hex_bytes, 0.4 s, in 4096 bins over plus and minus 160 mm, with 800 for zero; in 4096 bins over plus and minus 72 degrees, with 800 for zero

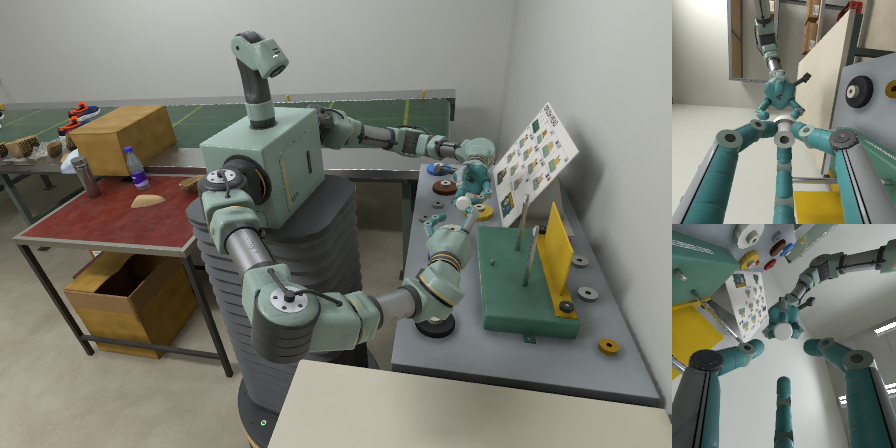R 220 505 752, 39 0 92, -39 -91 17, 52, tips 0 -34 147, 30 17 146, -30 17 146. L 263 508 853, -40 4 -91, -51 82 26, 18, tips 0 17 146, 15 -8 147, -14 -8 147. Base. Camera 736, -5 54 84, 100 10 0

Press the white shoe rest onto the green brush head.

8057F1802800800800A2C8008008008008008008008008007FC7FD81A80F804802F99800800800800800800800800800800800800
